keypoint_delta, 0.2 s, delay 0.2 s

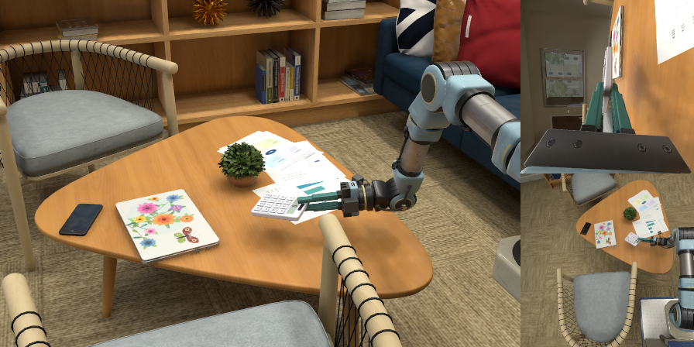R 107 773 1295, -99 11 -3, 11 99 -2, 12. Camera 863, 0 47 88, 100 0 0

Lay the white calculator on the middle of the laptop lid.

R404494503502520513500496512
